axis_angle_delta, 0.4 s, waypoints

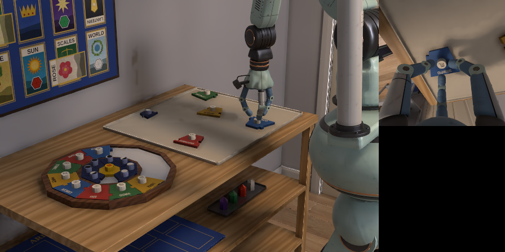R 375 -133 46, 0 0 -100, 70 -71 0, 32, tips 0 -24 147, 21 12 146, -21 12 147. Base. Camera -548 1356 707, 58 -72 -37, -78 -62 -1

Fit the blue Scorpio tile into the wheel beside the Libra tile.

position: 0.0 0.1 -1.7; rotation: 0.02 0.01 1.00 0.5; gripper: 3.3; thumb: 0.0 -0.1 0.0; index: 0.0 0.0 0.0; middle: 0.0 0.0 0.0
base: 0.0 0.0 0.0
